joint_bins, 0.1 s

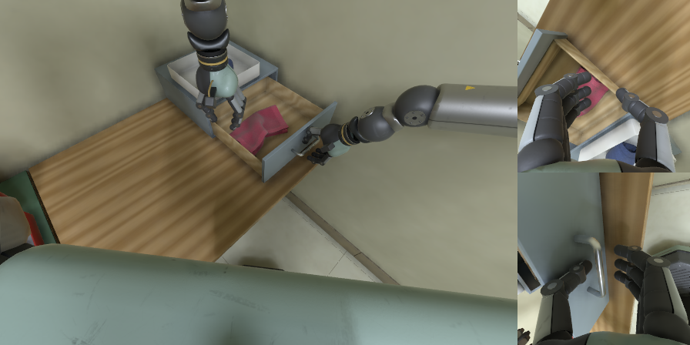R joints 105 48 -121 116 -35 -8 -77, 556 -117 68, 35 42 -84, -54 -64 -55, 34, tips 0 -27 146, 23 24 146, 0 24 147, -23 23 147. L joints 127 26 -120 104 -71 29 74, 518 145 204, -1 1 -100, -1 100 1, 37, tips 0 28 145, 23 -27 147, 0 -27 147, -23 -27 147. Torso joints 673. Base. Camera 123 6 585, 52 6 -85, 11 -99 0

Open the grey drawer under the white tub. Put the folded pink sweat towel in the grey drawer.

128 122 129 128 128 128 131 78 128 128 128 128 128 128 128 128 128 128 128 128 128 128 128 128 128 128 128 75 128 128 128 128 128 128 128 128 128 128 128 128 128 131 126 125
